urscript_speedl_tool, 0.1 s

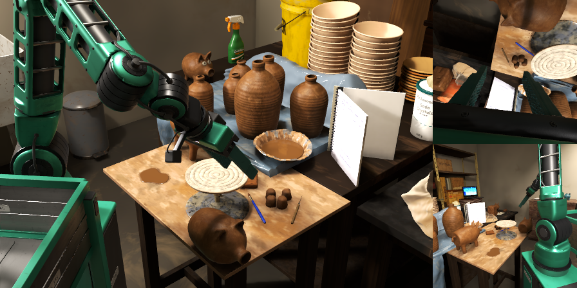R 37 592 936, 48 80 36, -69 9 72, 70. Camera 830, -1 49 87, 100 2 0

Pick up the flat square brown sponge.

speedl(in_tool([-0.102, 0.074, 0.165, -0.34, 0.40, -0.54]), a=5)
rq_move(115)
